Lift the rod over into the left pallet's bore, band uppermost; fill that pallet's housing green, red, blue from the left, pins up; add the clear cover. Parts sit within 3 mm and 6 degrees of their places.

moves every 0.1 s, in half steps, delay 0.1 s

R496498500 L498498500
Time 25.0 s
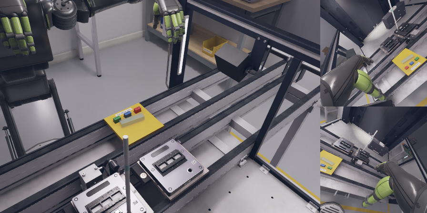C541 R416582404501600500548500412096t515488623i521606624m504606625r487607622l472604602e332534395 L507596455500600501452499588096t515512623i521394624m504394625r487393622l472396602e476587537

B498496494
L496496500 B492487481
B486479467
B485477464
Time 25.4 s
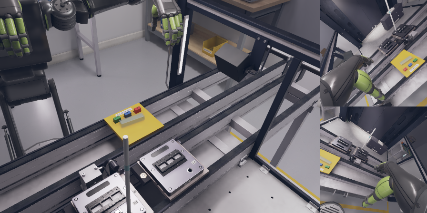C541 R410582402500600500545501411096t515488623i521606624m504606625r487607622l472604602e327534395 L504597449499600501455499589096t515512623i521394624m504394625r487393622l472396602e475587534

B489483475
hold
hold
R524504503
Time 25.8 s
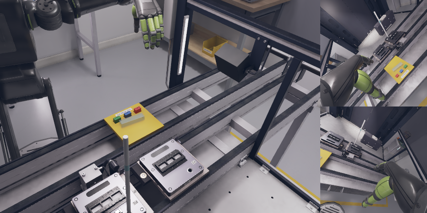C541 R394581400502600500540500408096t515488623i521606624m504606625r487607622l472604602e313534399 L490595441501600501461499592096t515512623i521394624m504394625r487393622l472396602e470587526

hold
hold
hold
hold
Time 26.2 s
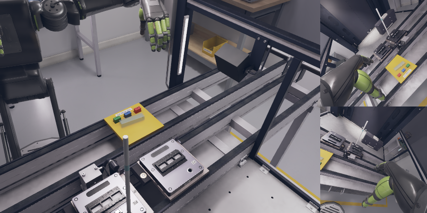C541 R399582400500600500540500408096t515488623i521606624m504606625r487607622l472604602e314534399 L494596441499600501460499592096t515512623i521394624m504394625r487393622l472396602e471587526

hold
hold
hold
hold
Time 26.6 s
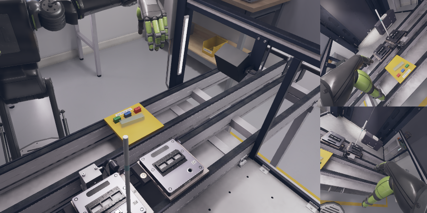C541 R398582400501600500540500408096t515488623i521606624m504606625r487607622l472604602e314534399 L494596442499600501460499592096t515512623i521394624m504394625r487393622l472396602e470587526

Li498500500m500512501r500507501l500501500
Li496500500m500543488r500533498l502518507
R494498500 Li495500500m501558464r502561474l505549500
Lm502542455r502554453l507562474
